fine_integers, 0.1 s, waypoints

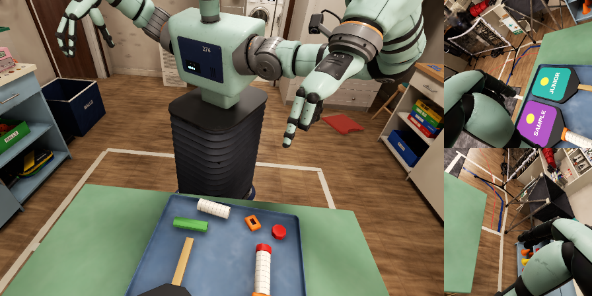R 466 -35 437, 0 0 -100, 100 0 0, 81, tips 13 -10 103, 18 89 104, 3 90 105. L 430 461 405, -3 -2 -100, -99 12 2, 60, tips 13 11 103, 13 -88 104, 5 -37 63. Base. Camera 756 525 599, -66 -43 -62, -57 82 5
46576,-3481,43665,-22190,-22187,3,8060,1262,-1035,10330,1783,8897,10428,339,8962,10529,42983,46129,40532,20638,-23228,-26,6024,1276,1059,10322,1280,-8764,10430,475,-3686,6298,0,0,0

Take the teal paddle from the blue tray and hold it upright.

46578,-3453,43678,-22218,-22204,21,8060,1258,-1031,10331,1785,8896,10429,337,8961,10529,46056,46061,29671,17256,-25364,274,6072,1269,1037,10330,1362,-8907,10423,484,-3605,6374,1,-3,0
